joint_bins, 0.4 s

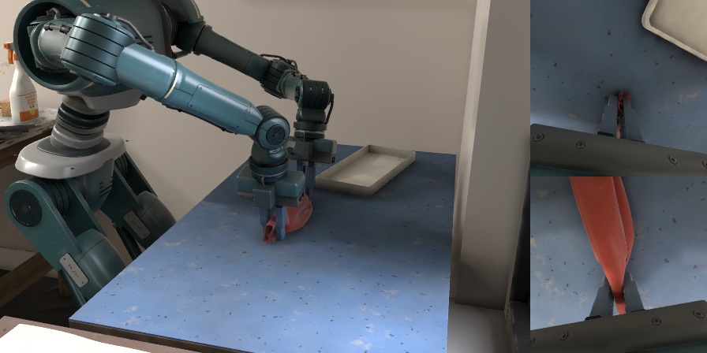R joints 99 48 -124 99 -79 53 -43, 462 -219 14, 1 20 -98, 100 -5 0, 15. L joints 63 14 -74 84 69 -83 -28, 468 -22 16, -1 -23 -97, 100 -4 0, 6. Torso joints 318. Base. Camera 760 -1237 475, -28 91 -32, 95 30 1

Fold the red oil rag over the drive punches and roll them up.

130 127 125 128 130 126 127 10 128 128 128 128 128 128 128 11 129 128 128 128
